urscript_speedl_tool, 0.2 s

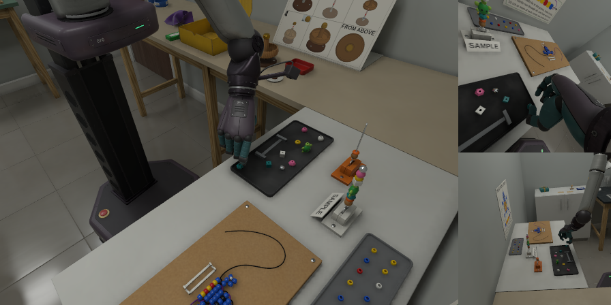R 21 431 451, 1 100 0, -19 0 -98, 13, tips 17 28 107, 17 67 107, 6 44 74, -10 40 66, -22 39 59. Camera 477, -3 68 73, 100 4 0

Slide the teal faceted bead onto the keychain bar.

speedl(in_tool([-0.014, -0.001, 0.047, -0.02, -0.02, 0.06]), a=5)
rq_move(222)
set_thumb([0.000, 0.000, 0.000])
set_index([0.000, 0.000, 0.000])
set_middle([0.000, 0.000, 0.000])
set_ring([0.000, 0.000, 0.000])
set_little([0.000, 0.000, 0.000])
